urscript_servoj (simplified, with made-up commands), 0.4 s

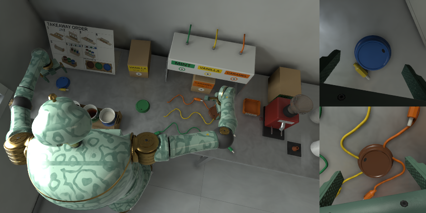R joints 72 86 -91 74 -106 78 -130, 355 -634 86, 0 1 -100, 100 10 0, 110. L joints 60 32 -42 58 89 -116 -94, 578 352 82, 0 1 -100, 58 -82 -1, 110. Torso joints 371. Base. Camera -105 -281 1277, 37 -1 -93, 0 -100 1
right: servoj([1.2636, 1.4955, -1.5951, 1.2989, -1.8575, 1.3611, -2.2712])
right: rq_move(0)
left: servoj([1.0420, 0.5530, -0.7346, 1.0171, 1.5524, -2.0233, -1.6425])
left: rq_move(0)
set_torso([0.371])
set_base([0.000, 0.000, 0.0000])

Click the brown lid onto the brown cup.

right: servoj([1.2574, 1.4800, -1.5936, 1.2562, -1.8463, 1.3565, -2.2951])
left: servoj([1.0424, 0.5523, -0.7349, 1.0160, 1.5522, -2.0234, -1.6425])
set_base([0.000, 0.000, -0.0002])
